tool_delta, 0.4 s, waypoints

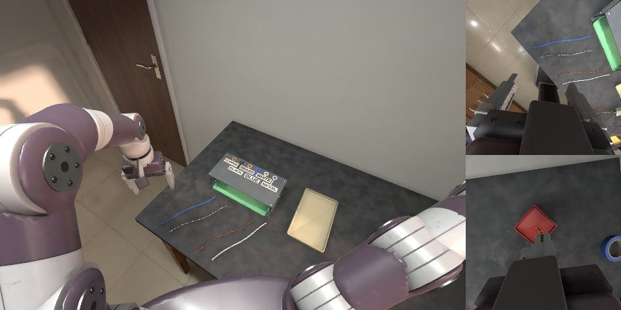R 735 645 320, 35 92 17, 81 -21 -55, 3. L -235 534 368, 0 100 0, 99 0 16, 94. Base. Camera 1635, 0 73 68, 100 0 0

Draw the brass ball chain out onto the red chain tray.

R484486569502496500497 L500500500
